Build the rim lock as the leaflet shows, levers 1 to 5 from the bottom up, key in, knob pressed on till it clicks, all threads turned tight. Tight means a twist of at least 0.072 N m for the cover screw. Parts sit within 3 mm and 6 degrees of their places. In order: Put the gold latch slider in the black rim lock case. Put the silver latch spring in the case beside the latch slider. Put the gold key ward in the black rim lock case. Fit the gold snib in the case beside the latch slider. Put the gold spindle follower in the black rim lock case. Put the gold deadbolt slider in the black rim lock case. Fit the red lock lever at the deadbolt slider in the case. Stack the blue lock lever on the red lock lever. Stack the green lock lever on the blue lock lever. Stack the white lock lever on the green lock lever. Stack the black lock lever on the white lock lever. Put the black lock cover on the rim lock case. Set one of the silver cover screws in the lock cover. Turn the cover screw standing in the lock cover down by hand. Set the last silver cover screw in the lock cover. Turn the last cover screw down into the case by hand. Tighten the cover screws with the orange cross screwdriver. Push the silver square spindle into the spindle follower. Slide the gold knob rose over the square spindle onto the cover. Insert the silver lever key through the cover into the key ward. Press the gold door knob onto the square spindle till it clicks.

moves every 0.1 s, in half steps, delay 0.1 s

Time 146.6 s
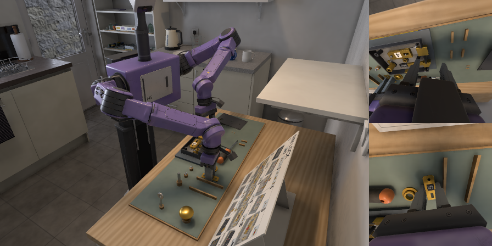C530 R522666427500600500460500408025e444581424 L527652494517597485566500575053e555558566

L560502561494382483500
R500490500 L559502563495384481500
R500472500 L558502564498384478500e450448474
R497448514500514500500 L555502565502384480500
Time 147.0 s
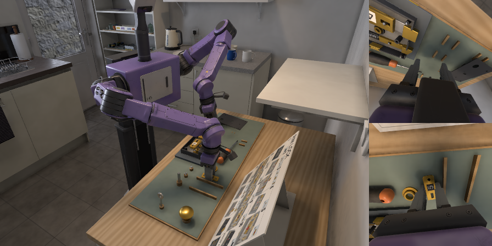C530 R522665427500600500460500408025e443580424 L537652503531595497508500600053e548549565

R490428538500538500500 L553500564505386480500
R482428570500568500500 L551500565508388482500
R473442597500592500500 L548500566510388483500e463480463
R469462613502610501500 L546500565513390484500e474490465
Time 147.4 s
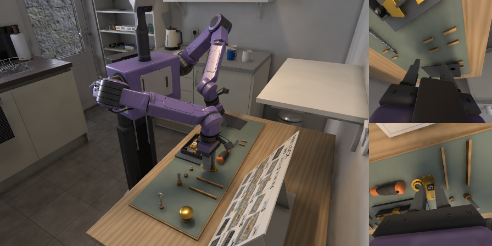C530 R520654435501600500435500424025e441570426 L545652514535591522449499586053e541544560

R467474621502618501500 L543500563514390487500e483498470
R466480626502622501500 L539500561515392490500e491502472
R464482626501622503500e517418567 L536500559517394491500e499508477
R464484626501622503500 L534500558517394494500e507514483
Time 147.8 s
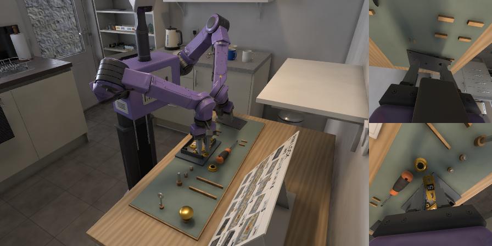C530 R515650455501600500402501478025e443556435 L551653524520587546409499541053e539544556

R463488624501622503500 L532502557518396496500e514518487
R469502609502608501500 L532500554517398498500e521522496
R475522585500586500500 L529502551518398501500e529524502
R482536556500558500500 L529502546516400504500e533528511
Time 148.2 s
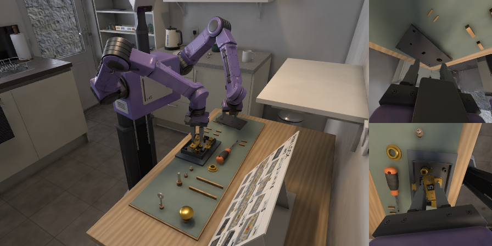C530 R510650472500600499407500538025e446546448 L556653532491582557401499485053e542547555

R490538531 L528502543517400507500e536530518
R495530513 L529502542514400508500e538532526
R498518503 L529504539513402510500e543534533
L525510533510416510500
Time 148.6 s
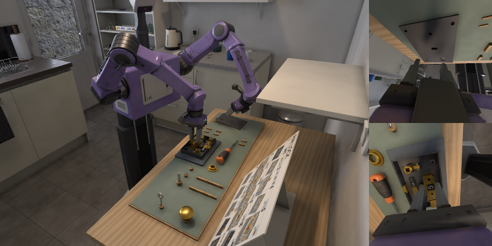C530 R509655476500600499413500550025e450545452 L561653539457576549424499435053e548551559

L519518524507442508500
L511520513504466505500
R500500500
hold
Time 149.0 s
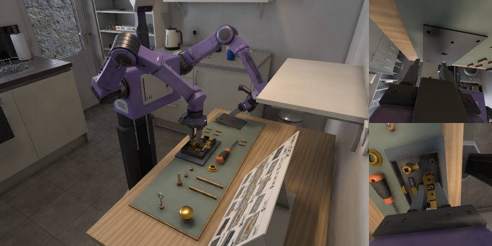C530 R509656476500600499413500550025e450545452 L563656542443573538443498418053e552556561

hold
hold
hold
R500502500
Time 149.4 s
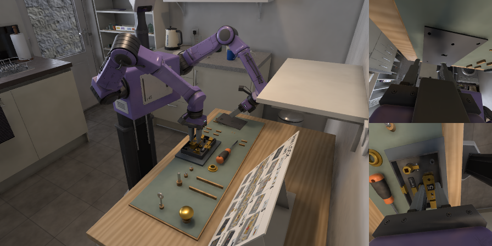C530 R509656476500600499413500550025e450545452 L564656542443573537444499417053e552556561

R500504500
R500512500
R500516500
R500514500
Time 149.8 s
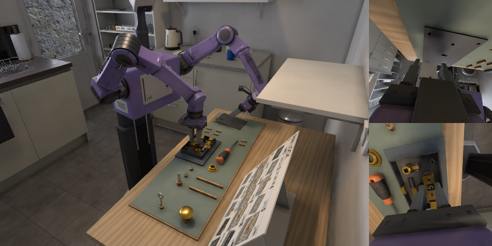C530 R509657476500600499413500550025e451546452 L563656542443573538444499417053e552556561

hold
hold
hold
hold
L500514500
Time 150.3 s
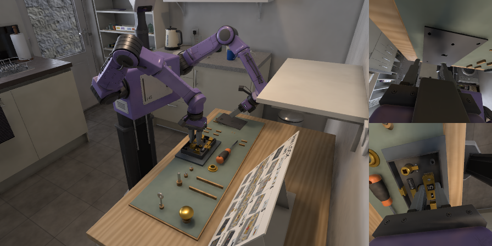C530 R509658476500600499413500550025e452546452 L563656542443573538444499417053e552556561

L500528500501500498500
L500534500
L500532500
hold
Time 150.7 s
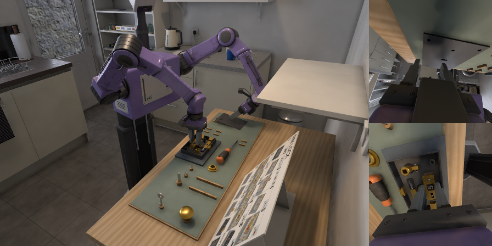C530 R509658476500600499413500550025e452546452 L564660542443573538444499417053e553558560

L500512500
hold
hold
hold
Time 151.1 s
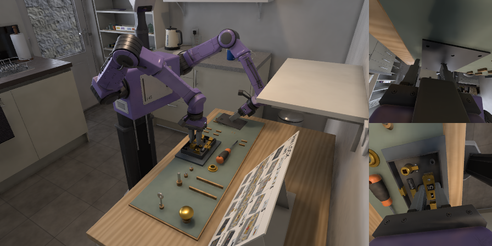C530 R509658476500600499413500550025e452546452 L564662542443573538444499417053e554559560

L498500499500500500484
hold
hold
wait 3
R498500499500500500510
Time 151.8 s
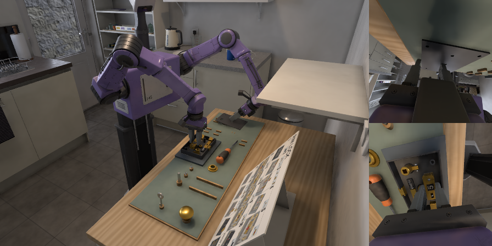C530 R509658476500600499413500550025e452546452 L564662542443573538444499417048e554559559

R500500500500500500504
hold
hold
R498490499 L498490499
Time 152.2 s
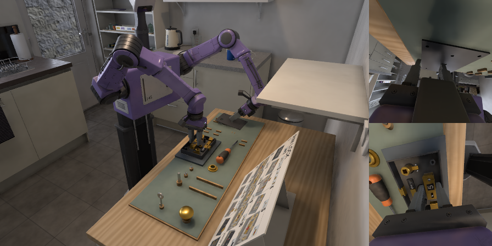C530 R509658476500600499413500550029e452546452 L564662542443573538444499417048e554559559

R498472499 L497474498
R493454480500494500500 L481458480499486497500
R481446448500484500500 L454450451499464497500
R468448413500474500500 L429452422499442497500
